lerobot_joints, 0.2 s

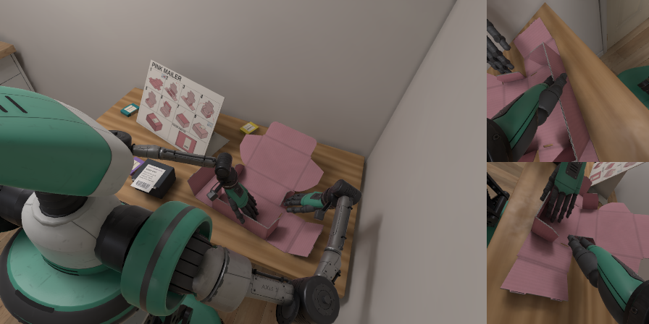R joints 19 61 -13 82 85 -83 -67, 424 -446 75, -10 -20 -98, 41 89 -22, 30, tips 55 104 74, 27 143 97, 5 153 102, -18 145 97, -40 121 88. L joints 67 -5 -89 68 70 -68 -17, 382 -163 31, 2 36 -93, 0 93 36, 27, tips 53 -105 74, 26 -143 96, 6 -151 105, -17 -145 97, -40 -123 85. Torso joints 356. Base. Camera -160 -376 937, 64 20 -74, 37 -93 6
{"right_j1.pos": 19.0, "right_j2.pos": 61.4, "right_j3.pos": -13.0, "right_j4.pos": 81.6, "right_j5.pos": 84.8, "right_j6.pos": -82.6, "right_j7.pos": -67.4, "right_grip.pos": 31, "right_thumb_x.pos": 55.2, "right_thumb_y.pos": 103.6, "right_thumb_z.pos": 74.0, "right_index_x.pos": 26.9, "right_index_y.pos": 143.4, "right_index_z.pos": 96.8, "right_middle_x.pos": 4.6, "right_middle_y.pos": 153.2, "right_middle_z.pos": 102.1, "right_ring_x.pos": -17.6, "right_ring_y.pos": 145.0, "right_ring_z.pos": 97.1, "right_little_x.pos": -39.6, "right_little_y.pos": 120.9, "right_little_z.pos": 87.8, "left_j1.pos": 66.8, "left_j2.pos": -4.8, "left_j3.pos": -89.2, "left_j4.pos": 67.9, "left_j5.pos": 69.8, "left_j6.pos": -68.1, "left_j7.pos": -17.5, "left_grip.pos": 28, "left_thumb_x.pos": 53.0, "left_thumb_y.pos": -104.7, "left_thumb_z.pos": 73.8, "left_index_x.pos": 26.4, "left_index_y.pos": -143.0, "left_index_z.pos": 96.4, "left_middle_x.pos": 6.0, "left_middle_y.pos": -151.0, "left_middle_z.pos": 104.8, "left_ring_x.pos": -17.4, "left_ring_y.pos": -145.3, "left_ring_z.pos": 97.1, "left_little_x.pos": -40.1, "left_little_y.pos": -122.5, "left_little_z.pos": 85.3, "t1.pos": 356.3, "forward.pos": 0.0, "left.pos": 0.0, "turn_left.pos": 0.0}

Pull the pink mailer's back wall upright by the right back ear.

{"right_j1.pos": 26.8, "right_j2.pos": 57.7, "right_j3.pos": -19.7, "right_j4.pos": 83.2, "right_j5.pos": 76.9, "right_j6.pos": -85.8, "right_j7.pos": -60.4, "right_grip.pos": 31, "right_thumb_x.pos": 55.2, "right_thumb_y.pos": 103.7, "right_thumb_z.pos": 73.9, "right_index_x.pos": 26.8, "right_index_y.pos": 143.5, "right_index_z.pos": 96.8, "right_middle_x.pos": 4.9, "right_middle_y.pos": 153.2, "right_middle_z.pos": 101.7, "right_ring_x.pos": -17.4, "right_ring_y.pos": 145.4, "right_ring_z.pos": 97.2, "right_little_x.pos": -39.5, "right_little_y.pos": 122.8, "right_little_z.pos": 85.1, "left_j1.pos": 67.0, "left_j2.pos": -8.4, "left_j3.pos": -90.5, "left_j4.pos": 61.9, "left_j5.pos": 70.3, "left_j6.pos": -71.1, "left_j7.pos": -18.2, "left_grip.pos": 13, "left_thumb_x.pos": 46.6, "left_thumb_y.pos": -106.6, "left_thumb_z.pos": 73.9, "left_index_x.pos": 26.4, "left_index_y.pos": -143.1, "left_index_z.pos": 96.3, "left_middle_x.pos": 4.4, "left_middle_y.pos": -137.6, "left_middle_z.pos": 116.6, "left_ring_x.pos": -17.3, "left_ring_y.pos": -144.7, "left_ring_z.pos": 98.0, "left_little_x.pos": -40.3, "left_little_y.pos": -123.2, "left_little_z.pos": 84.6, "t1.pos": 355.9, "forward.pos": -0.2, "left.pos": 0.2, "turn_left.pos": 0.0}
